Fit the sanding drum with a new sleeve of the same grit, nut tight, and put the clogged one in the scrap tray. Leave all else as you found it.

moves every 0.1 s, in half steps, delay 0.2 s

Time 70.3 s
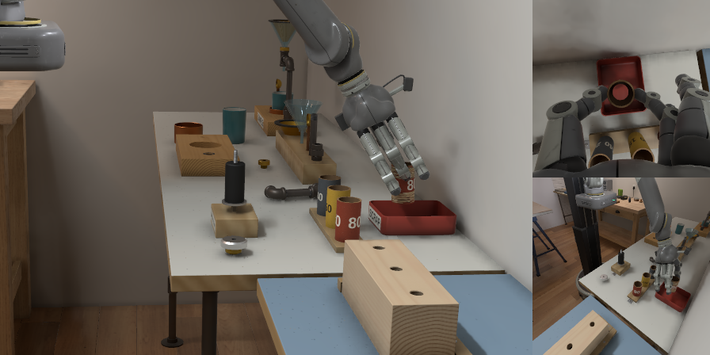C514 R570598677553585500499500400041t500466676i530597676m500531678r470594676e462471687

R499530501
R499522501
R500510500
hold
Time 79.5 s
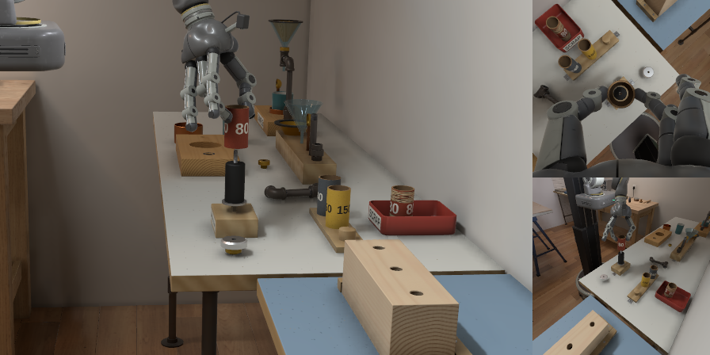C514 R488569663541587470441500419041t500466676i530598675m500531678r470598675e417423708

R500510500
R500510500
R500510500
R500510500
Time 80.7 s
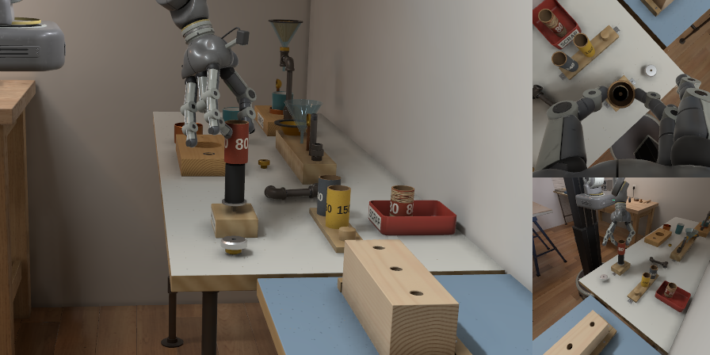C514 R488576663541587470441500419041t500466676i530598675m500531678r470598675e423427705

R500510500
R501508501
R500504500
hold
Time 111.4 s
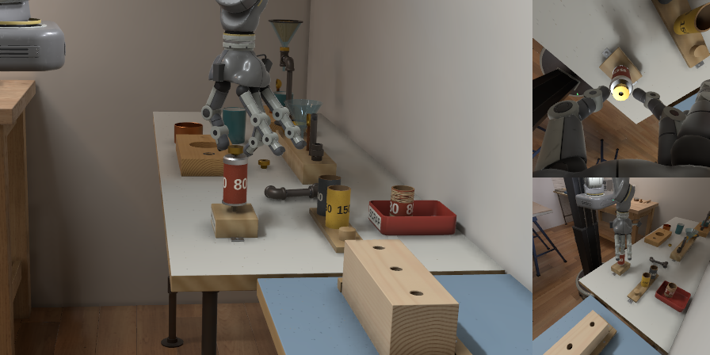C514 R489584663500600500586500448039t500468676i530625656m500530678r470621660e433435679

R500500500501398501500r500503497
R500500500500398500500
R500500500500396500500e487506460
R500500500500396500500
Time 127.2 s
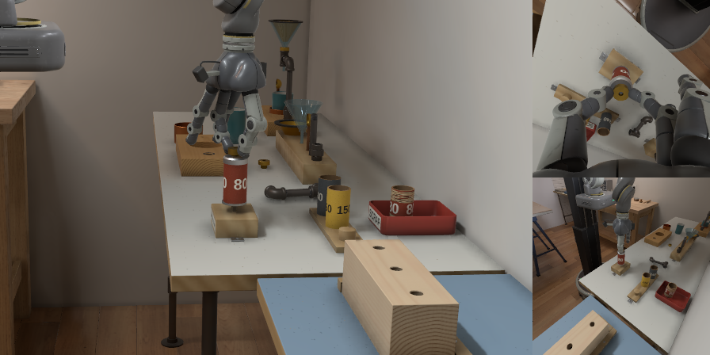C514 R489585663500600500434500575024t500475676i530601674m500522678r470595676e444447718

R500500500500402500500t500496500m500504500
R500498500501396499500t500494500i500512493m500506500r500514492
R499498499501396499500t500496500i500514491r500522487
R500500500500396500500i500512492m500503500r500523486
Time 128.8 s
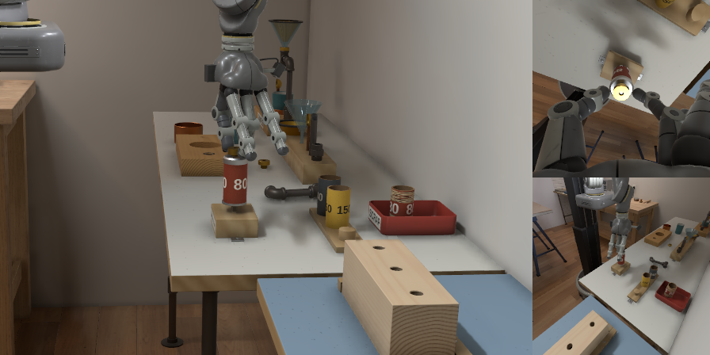C514 R489585663500600500558500419039t500468676i530625657m500530678r470617664e434436682

R500500500501396501500r500506495
R500500500501396501500r500505496
R500500500500396500500r500505496
R499500499500396500500r500505496
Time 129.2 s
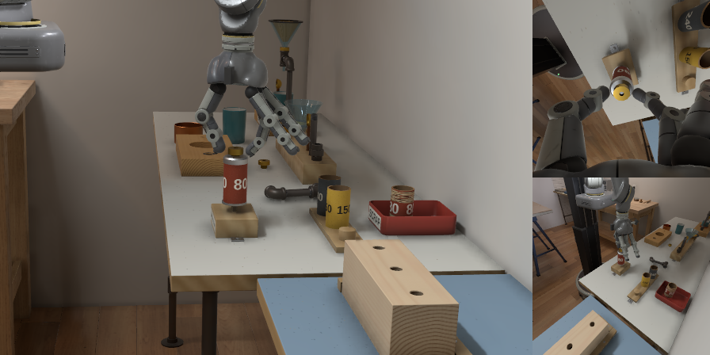C514 R489585663500600500599500487039t500468676i530625657m500530678r470618663e432436674

R500500500500396500500r500505496
R500502500500396500500
R500502500500396500500
R500500500500396500500r500502498
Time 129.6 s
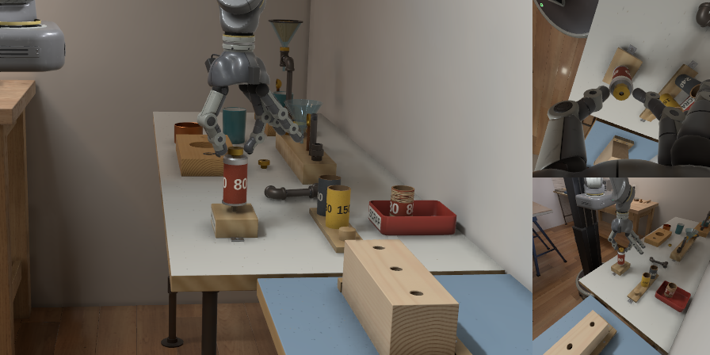C514 R489585663500600500577500563039t500468676i530625657m500530678r470623659e429437666

R500500500500396500500
R500500500500396500500e487512460
R500500500500400500500
R500500500500416500500
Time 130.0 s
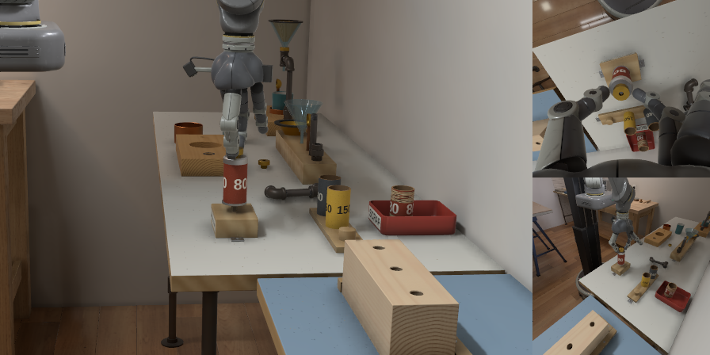C514 R489585663500600500506500600039t500468676i530625657m500530678r470623659e427439659

R499500501500436500500
R500500500500464500500
R500500500
R500500500500500500500
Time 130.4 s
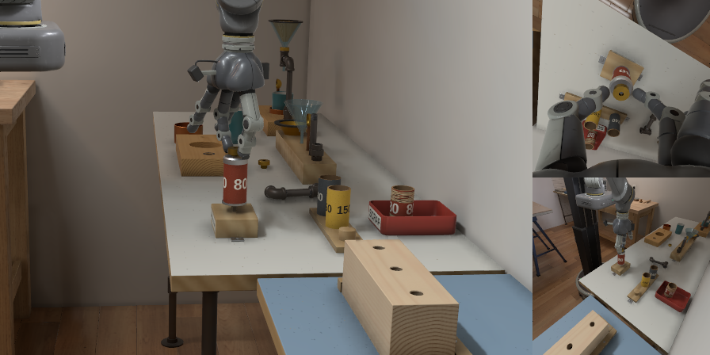C514 R489585663500600500444500583039t500468676i530625657m500530678r470623659e425441652

hold
Rt500504500m500495500r500502498
Rt500511500m500489500
Rt500506499i500498501m500491498r500501499
R500500500500502500500t500502500i500499500m500497500r500502498
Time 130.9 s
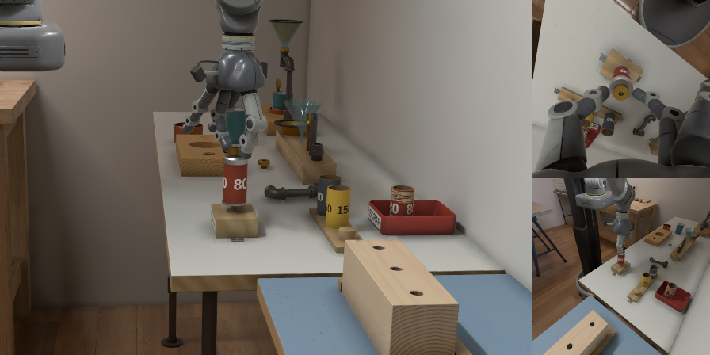C514 R489585663500600500440500580038t500468676i530625657m500530678r470623659e425441652

Rt500504499m500492498
R499498499500502500500t500513496i500496503m500480493r500499501
R499498499500506500500t500521492i500495504m500468486r500496504
R500500500500526500500t500522491i500493506m500466484r500492506
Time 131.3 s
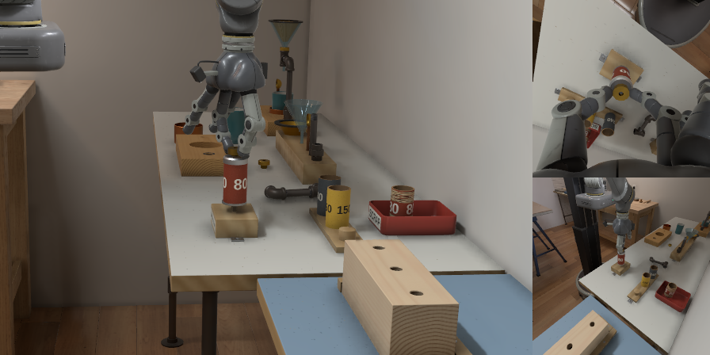C514 R489585663500600500440500580027t500473676i530623657m500524678r470622660e425441652

R500498500500552500500t500523491i500492506m500466484r500491507
R500498500500576500500t500522491i500492506r500492506
R500498500500592500500i500492505r500492505
R500498500500600500500i500492505
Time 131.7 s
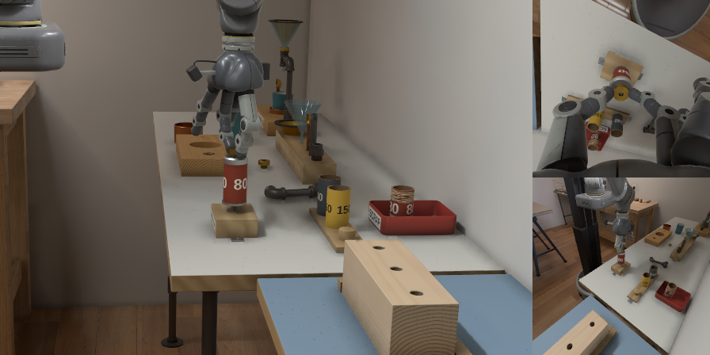C514 R489585663500600500459500591023t500476675i530617663m500522678r470615665e425441654

R500498500500602500500i500492505r500495503
R499498499500600500500i500493504r500493504
R499498499499600501500i500493504r500493504
R499498499499600501500i500494504
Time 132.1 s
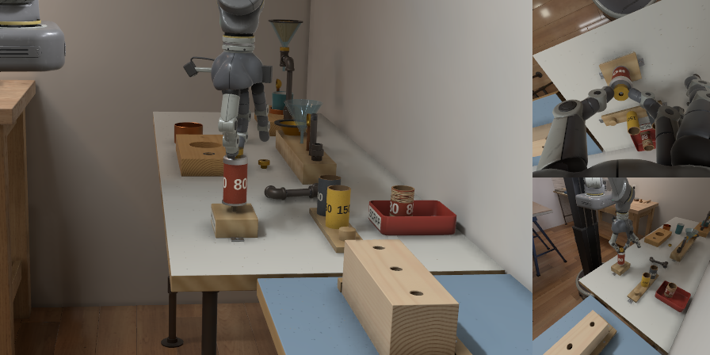C514 R489585663500600500532500595023t500476675i530607669m500522678r470606671e428438661

R499498499500600500500
R499498499500598500500i500494503r500497501e508494526
R499498499500600500500
R499498499500600500500
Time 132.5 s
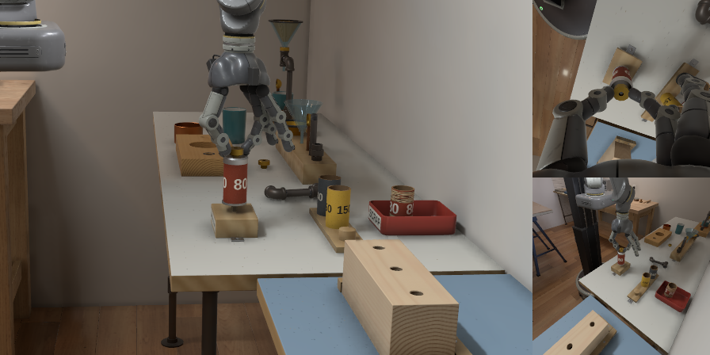C514 R489585663500600500590500544023t500476675i530600674m500522678r470600674e430437668

R499498499499600501500i500498501r500497501
R499498499499600501500
R499498499500598500500
R499498499500598500500
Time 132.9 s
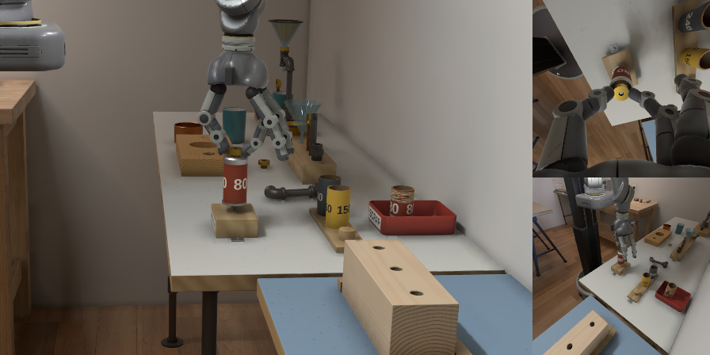C514 R489585663500600500595500468023t500476675i530595676m500522678r470597675e432436675

R499498499500600500500
R499498501500600500500
R497498500500600500500
R499500499500600500500e509504533
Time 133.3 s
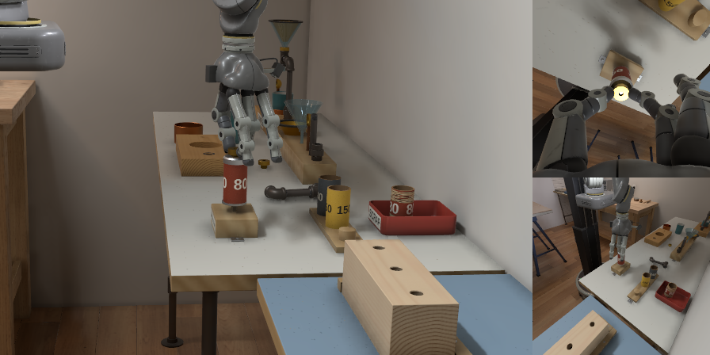C514 R489585663500600500545500411023t500476675i530595676m500522678r470595676e435436683

R500500500500596500500
R499498501500582500500
R499498499500562500500
R499498499500534500500
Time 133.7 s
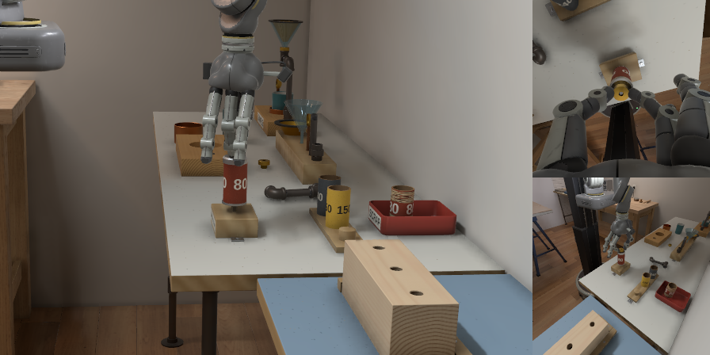C514 R489585663501600500470500405023t500476675i530595676m500522678r470595676e437437691

hold
hold
R500498500500522500500
R500498500500546500500
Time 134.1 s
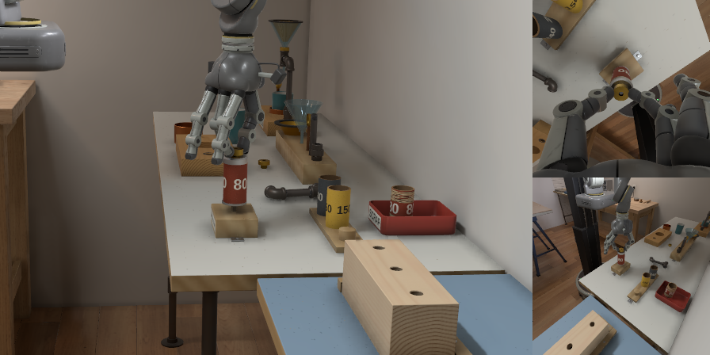C514 R489585663501600500443500418023t500476675i530595676m500522678r470595676e438437695

R500498500500552500500
R499498499500552500500
R499498499500552500500
R500498500500552500500
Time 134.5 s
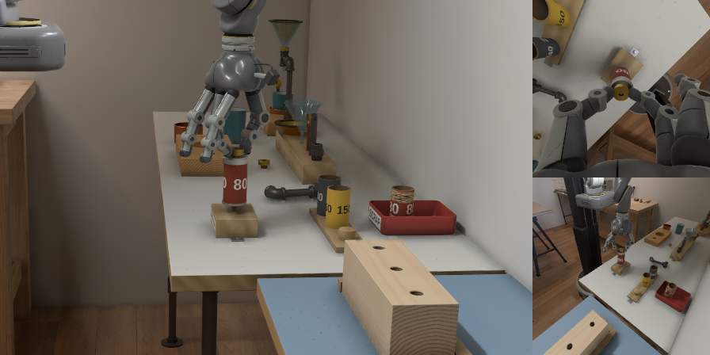C514 R489585663500600500423500437023t500476675i530595676m500522678r470595676e439438699

R500498500500554500500e504504516
R500498500500554500500
R499498499501552499500
R500498500500552500500
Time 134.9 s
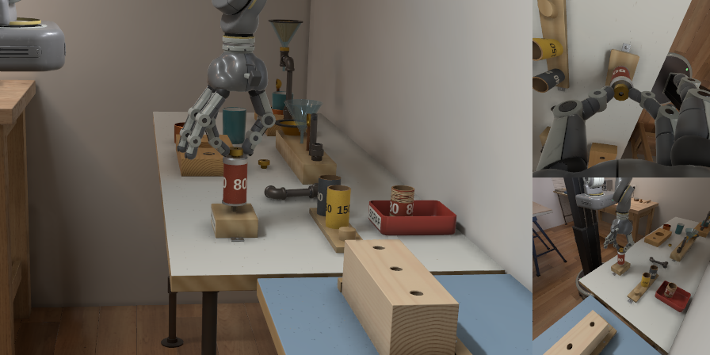C514 R489585663500600500404500473023t500476675i530595676m500522678r470595676e440440703

R500498500500554500500
R500498500499554499500
R499498501500554500500
R499498501500554500500
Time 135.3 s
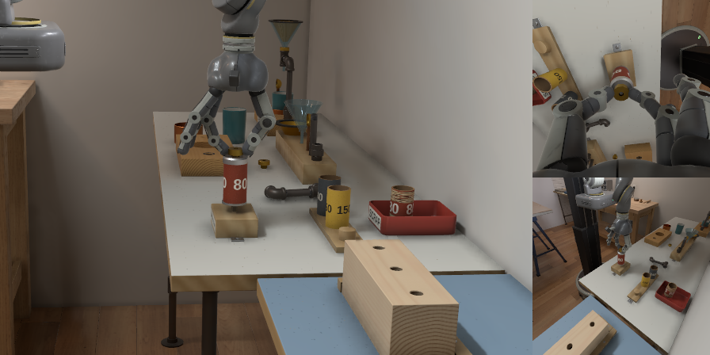C514 R489585663500600500401500514023t500476675i530595676m500522678r470595676e442442708

R501500504500552500500
R503500506500548500500
R501500504500530500500
R501500501500510500500
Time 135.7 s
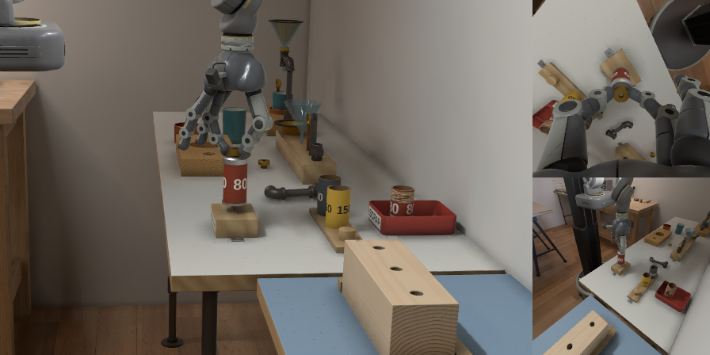C514 R488585662500600500415500553022t500476675i530595676m500522678r470595676e443445714

hold
hold
R501500501500516500500
R500500503500532500500
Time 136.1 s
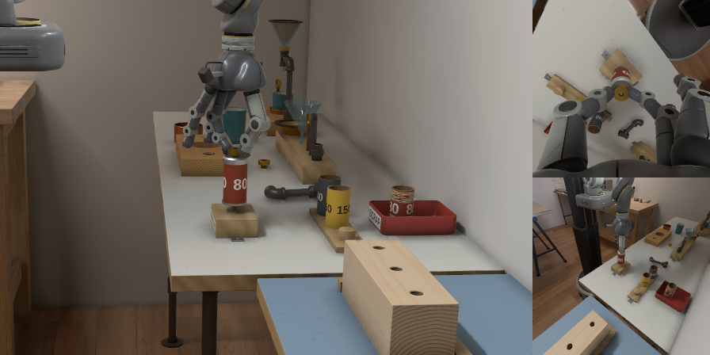C514 R489585662500600500423500564022t500476675i530595676m500522678r470595676e444446717

R500500503500536500500e506516524
R501500501500532500500e509522530
R501500501500520500500
hold
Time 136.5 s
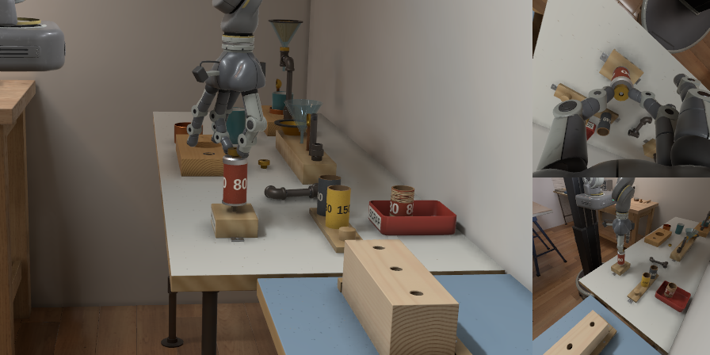C514 R489585662500600499436500577023t500476675i530595676m500522678r470595676e445448720

hold
hold
Rt500511496m500481493e503506509
R503500503t500499500m500499500e502510514
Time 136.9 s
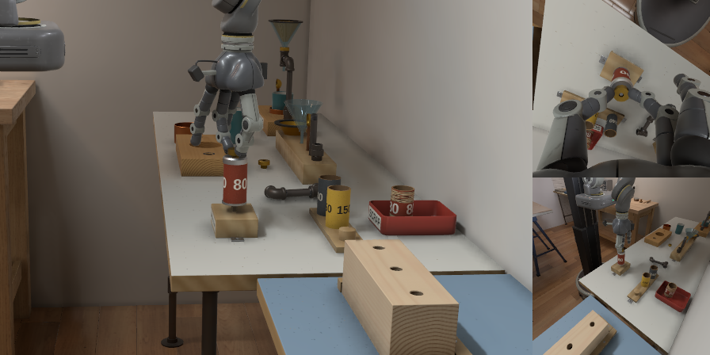C514 R488585662500600499444500583022t500476675i530595676m500522678r470595676e445450722

Rt500498500m500501500e503506509
R503500503t500497500m500502500
Rt500497500m500503500
Rt500492500i500509496m500508499r500508496
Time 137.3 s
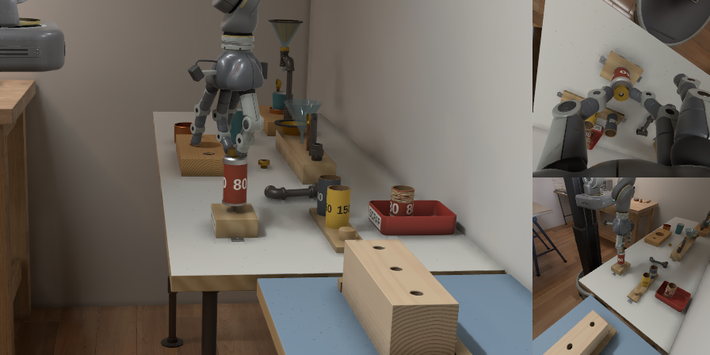C514 R488585662500600499444500583026t500474675i530595676m500524679r470595676e446451724

Rt500483500i500517491m500517499r500519490
Rt500477501i500517490m500523500r500520488
R499498499t500481500i500516489m500519500r500517489
R499482499i500514489r500512491
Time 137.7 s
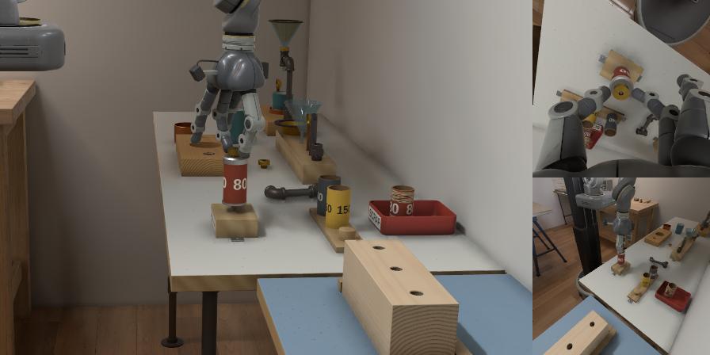C514 R489585663500600499443500582041t500467675i530602673m500532678r470603672e446451724

R500466500500498500500t500494500i500511492r500509493e485490514
R500462500500482500500i500507495e485492519
R500466500500464500500i500503497r500503497e483482502
R500472500500452500500i500501499
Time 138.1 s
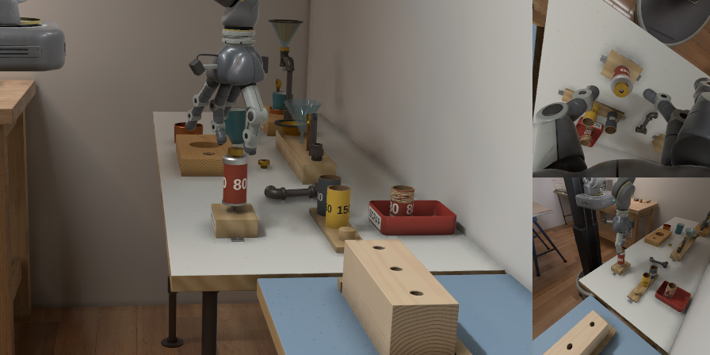C514 R489581663500600500443500582078t500449676i530621660m500550678r470622660e444450726

R497476500500444500500i500501499
R497476500500442500500i500504496
R497474503500444500500e474462466
R494470503500444500500i500503497e466458466
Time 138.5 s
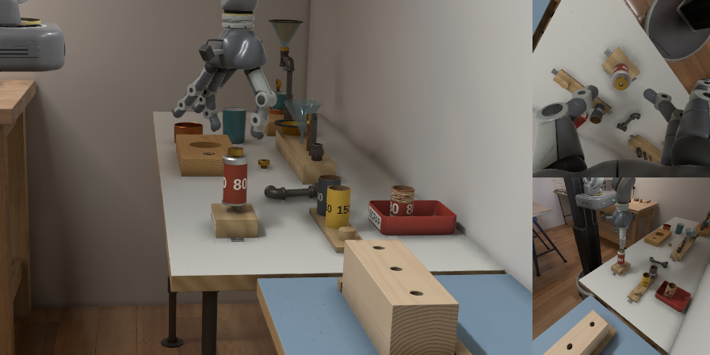C514 R488574663500600499418501557079t500448676i530622660m500550678r470624657e439444724

R491466503499444499500i500504496e460460474
R487464504492446494500e448458485
R483464508488448490500
R480466508486448485500
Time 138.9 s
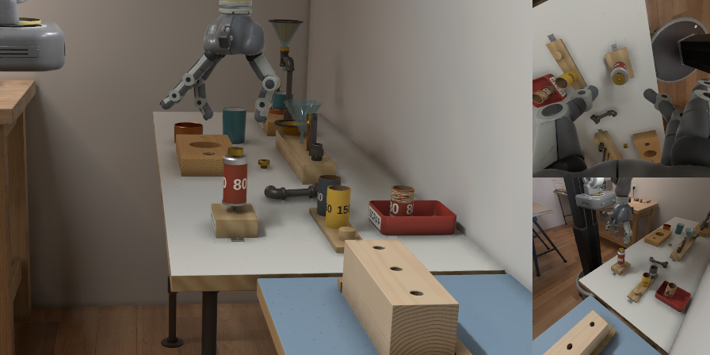C514 R487568663501600499401501516079t500448676i530622659m500550678r470625657e432435717

R480468505488448484500
R480472505489454485500
R480476505492460488500
R483480505496470490500
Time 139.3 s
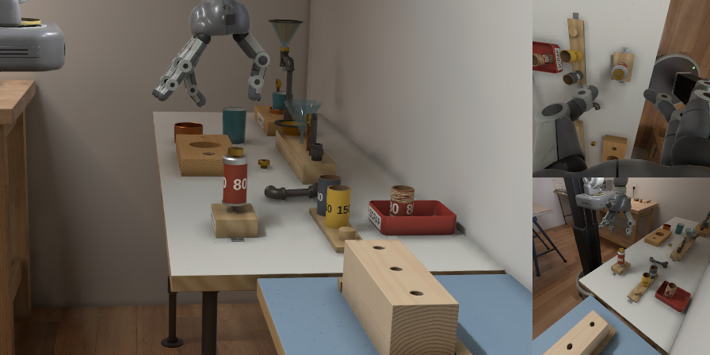C514 R483560664514599492404512474079t500448676i530622659m500550678r470625657e416424713

R489486502499482493500
R496492501499492496500
R499498501
hold
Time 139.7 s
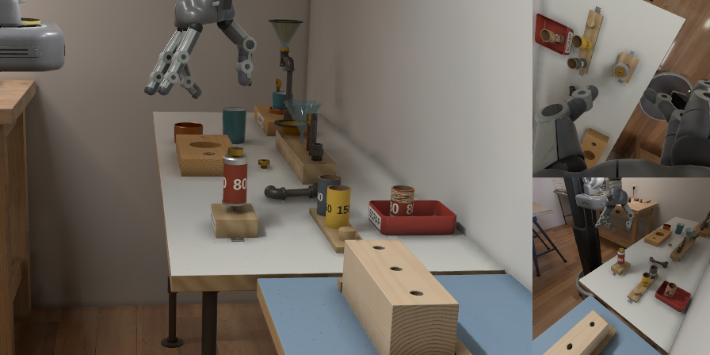C514 R480555665524597493415518451079t500448676i530622659m500550678r470625657e404418706

R500500500
hold
hold
hold
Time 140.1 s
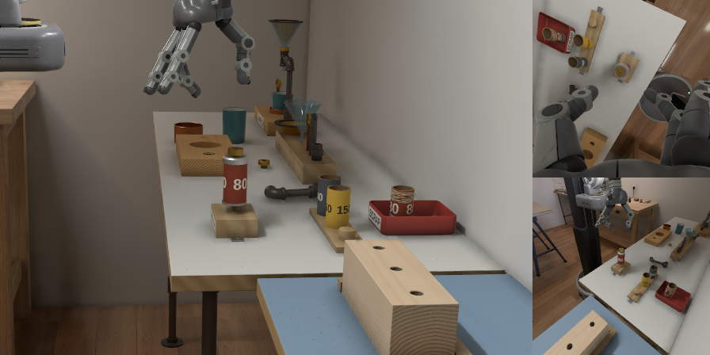C514 R480555665525597493415518450079t500448676i530622659m500550678r470625657e403418705

hold
hold
hold
hold
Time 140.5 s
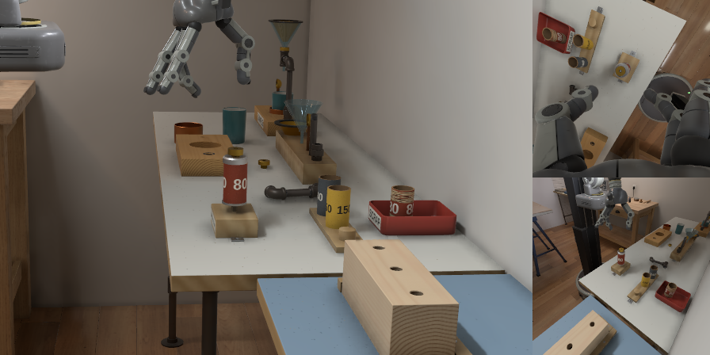C514 R480555665525597493415518451079t500448676i530622659m500550678r470625657e403418705

hold
hold
hold
